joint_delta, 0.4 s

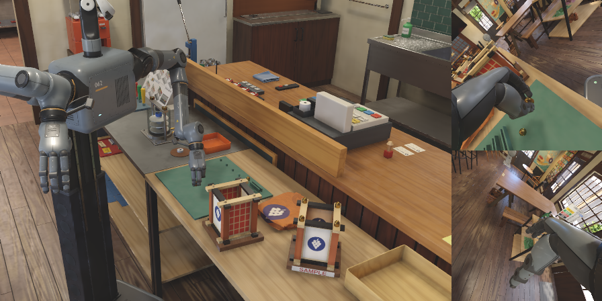R joints 74 133 -68 115 -94 71 -124, 416 -503 555, 0 -1 -100, 64 -77 0, 96, tips 17 -13 122, 29 106 123, 6 107 125, -18 107 121. L joints -17 83 -51 118 -3 -5 43, 295 276 114, 0 0 -100, -69 73 0, 11, tips 17 -32 123, 25 -60 124, 6 -60 124, -14 -43 56. Torso joints 892. Base. Camera 1273 -1204 1149, -44 78 -45, 87 50 2

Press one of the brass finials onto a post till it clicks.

R501499503497501504498500 L778558278636593394477489t501490497i500504499m500504498r500500500 T498
